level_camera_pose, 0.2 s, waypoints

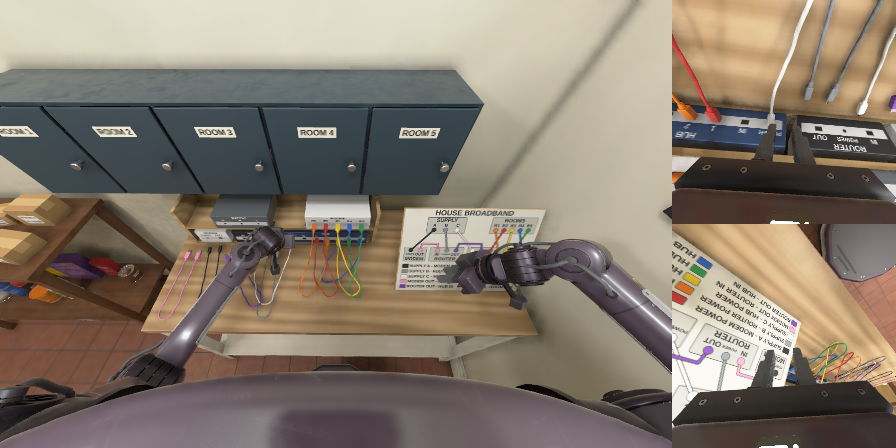R 307 586 275, -32 89 32, -71 0 -70, 25. L -193 689 455, -1 84 55, -100 -1 -2, 22. Base. Head 0 52. Camera 769, 0 79 61, 100 0 0
R577647319468589532429500430025 L452672364499584555400499498022 B500500500 E500500

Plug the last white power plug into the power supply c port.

L441671362496583555400499493026
